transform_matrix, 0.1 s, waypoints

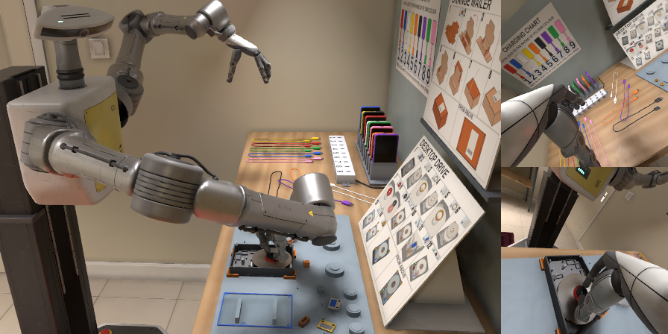R 557 -169 37, -3 3 -100, -65 76 5, 7, tips 17 34 122, 18 67 124, 7 48 70, -11 46 62. L 452 418 335, 0 0 -100, -100 0 0, 104, tips 9 10 133, 25 -112 135, 6 -113 135, -11 -113 131. Base. Camera 605 -1133 662, -9 92 -38, 100 9 -2
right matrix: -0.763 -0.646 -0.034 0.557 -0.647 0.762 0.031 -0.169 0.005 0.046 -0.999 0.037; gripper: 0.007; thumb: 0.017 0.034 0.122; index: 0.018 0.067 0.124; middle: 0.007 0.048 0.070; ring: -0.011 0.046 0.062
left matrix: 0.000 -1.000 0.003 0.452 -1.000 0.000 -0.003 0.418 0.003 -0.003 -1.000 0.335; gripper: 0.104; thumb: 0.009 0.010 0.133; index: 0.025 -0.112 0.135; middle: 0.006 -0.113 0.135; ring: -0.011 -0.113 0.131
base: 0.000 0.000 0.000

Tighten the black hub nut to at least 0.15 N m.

right matrix: -0.990 -0.144 -0.010 0.556 -0.145 0.988 0.056 -0.170 0.002 0.057 -0.998 0.036; gripper: 0.000; thumb: 0.017 0.042 0.120; index: 0.019 0.059 0.121
left matrix: 0.000 -1.000 0.001 0.452 -1.000 0.000 -0.001 0.419 0.001 -0.001 -1.000 0.335
